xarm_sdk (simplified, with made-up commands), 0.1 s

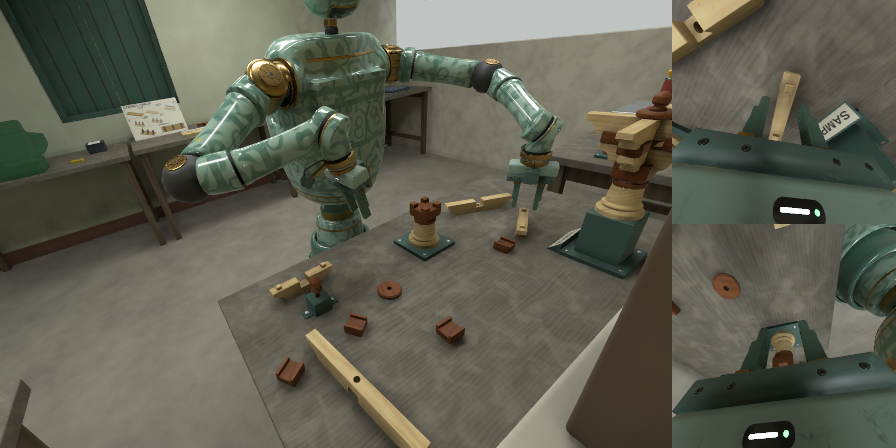R 325 -206 171, 5 27 -96, -99 17 0, 41. L 558 218 73, 0 0 -100, 95 30 0, 40. Base. Camera 788 -667 510, -67 55 -50, 68 72 -11
right.set_servo_cartesian([325.1, -206.1, 170.9, -180.0, 15.9, -99.6])
right.set_gripper_position(313)
left.set_servo_cartesian([558.5, 218.1, 73.0, -179.8, -0.1, 107.3])
left.set_gripper_position(307)
base.move(0.0, 0.0, 0.0)

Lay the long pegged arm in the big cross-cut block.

right.set_servo_cartesian([307.6, -249.3, 147.1, -180.2, 14.4, -99.6])
left.set_servo_cartesian([558.6, 218.3, 72.8, -179.8, -0.1, 107.3])
base.move(0.1, 0.0, 0.0)
